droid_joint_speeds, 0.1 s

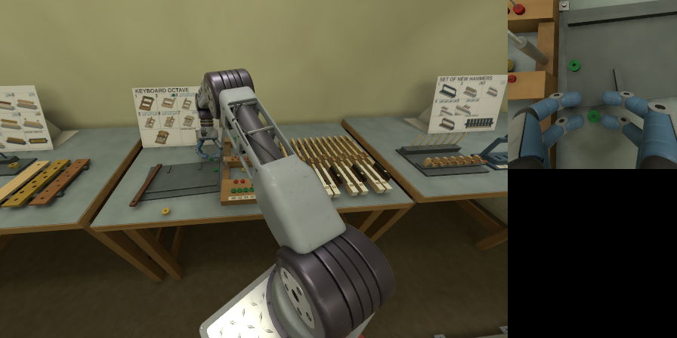R joints 9 64 54 10 88 -70, 933 -54 27, -40 24 -89, 52 85 -1, 25, tips 18 -21 130, 18 20 130, -18 20 130, -18 -20 130. Torso joints 385. Base. Head -35 43. Camera 289 142 542, 60 -42 -68, -58 -82 0

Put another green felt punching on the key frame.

[0.00, 0.00, 0.00, 0.00, 0.00, 0.00, 0.78, 0.000, 0.000, 0.000, 0.000, 0.000, 0.000, 0.000, 0.000, 0.000, 0.000, 0.000, 0.000, 0.000, 0.000, 0.000, 0.00, 0.00, 0.00]
